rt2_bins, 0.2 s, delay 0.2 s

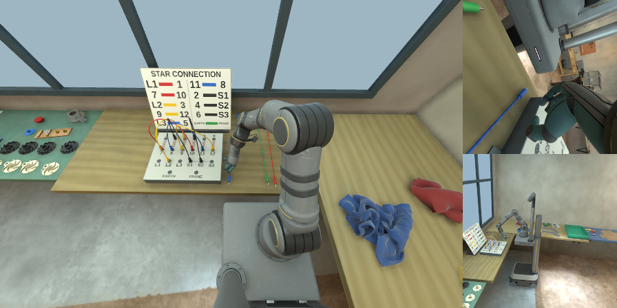R 337 178 58, 5 42 -91, -99 12 0, 14, tips 14 21 90, 14 58 91, 5 37 63. Base. Head 0 57. Camera 9 159 664, 54 0 -84, 0 -100 0

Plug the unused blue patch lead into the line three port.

0 128 130 115 128 128 128 210 128 128 128 128 128 128 128 128 128 128 128 128 128 128
